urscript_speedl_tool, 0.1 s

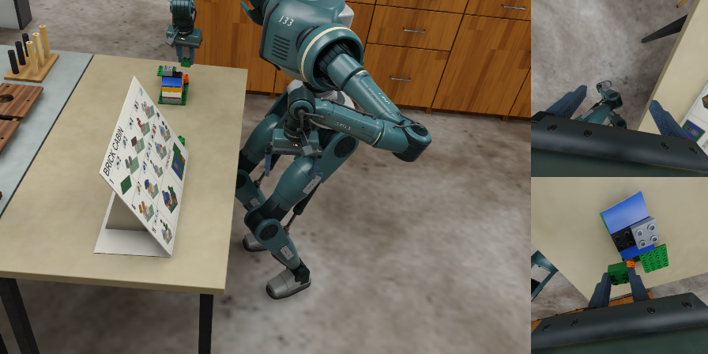R -188 910 1676, 5 98 20, -99 1 17, 30. L 150 878 1066, 1 100 0, -100 1 -1, 110. Base. Camera 1802, 6 64 76, 100 -10 0

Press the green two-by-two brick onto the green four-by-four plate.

speedl(in_tool([-0.109, 0.211, 0.034, -0.11, -0.01, -0.42]), a=5) # right
rq_move(207) # right
speedl(in_tool([0.000, 0.000, 0.000, 0.00, 0.00, 0.00]), a=5) # left
rq_move(0) # left
set_base([0.000, 0.000, 0.00])
